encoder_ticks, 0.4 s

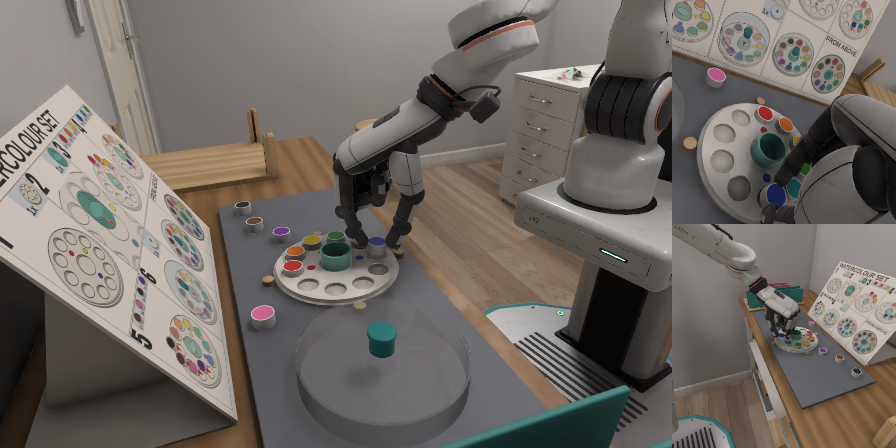R joints -7 3 122 -57 43 68, 589 -16 55, 0 0 -100, 78 -63 0, 11, tips 21 42 177, 22 85 178, 10 63 90, -15 60 80, -31 59 73. Torso joints 380. Camera 895 443 367, -42 -78 -47, -87 49 -4
1968,2082,3437,1398,2537,2825,11,21,42,177,22,85,178,10,63,90,-15,60,80,-31,59,73,380

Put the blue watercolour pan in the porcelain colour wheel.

1970,2088,3440,1395,2527,2837,0,22,52,174,24,76,176,9,63,90,-14,60,80,-30,59,73,380
